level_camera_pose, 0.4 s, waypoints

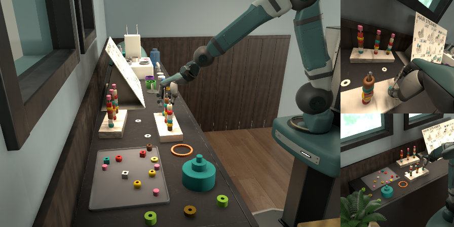R -20 382 985, -22 94 -27, -78 0 63, 12, tips 15 28 124, 16 66 126, 6 43 68. Base. Camera 454, 0 39 92, 100 0 0
R495595496478594473422500563012t500500500i500500500m500500500 B500500500

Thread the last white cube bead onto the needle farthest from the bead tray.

R495593496478594473422500563012i500499500m500499505
